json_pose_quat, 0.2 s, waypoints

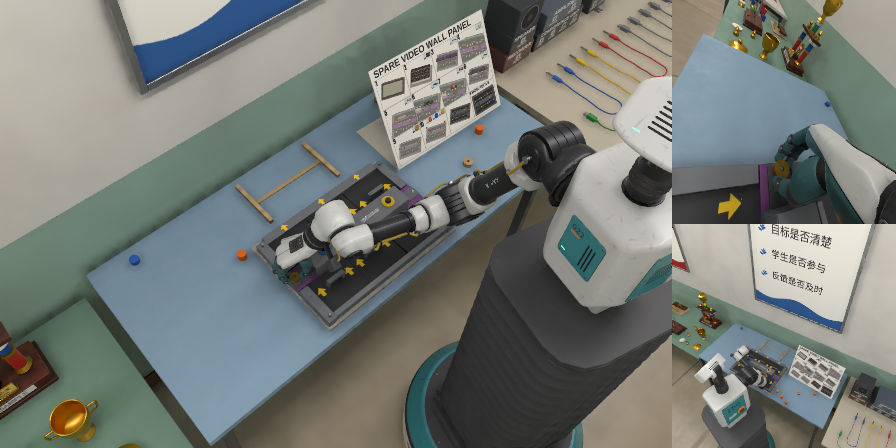R 479 -392 54, 0 1 -100, 96 -29 -1, 17, tips 14 31 124, 25 63 125, 5 63 125, -10 40 59, -21 40 54. Base. Camera 711 329 1367, -24 -51 -82, -90 44 -1
{"arm": {"position": [0.479, -0.392, 0.054], "rotation": [0.006, -0.803, -0.596, -0.003], "gripper": 0.017, "thumb": [0.014, 0.031, 0.124], "index": [0.025, 0.063, 0.125], "middle": [0.005, 0.063, 0.125], "ring": [-0.010, 0.040, 0.059], "little": [-0.021, 0.040, 0.054]}, "base": [0.000, 0.000, 0.000]}

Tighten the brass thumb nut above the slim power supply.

{"arm": {"position": [0.480, -0.392, 0.054], "rotation": [0.001, -0.922, -0.388, 0.003], "gripper": 0.003, "thumb": [0.018, 0.056, 0.115], "index": [0.022, 0.050, 0.121], "middle": [0.006, 0.052, 0.120], "ring": [-0.010, 0.040, 0.057], "little": [-0.021, 0.041, 0.053]}}
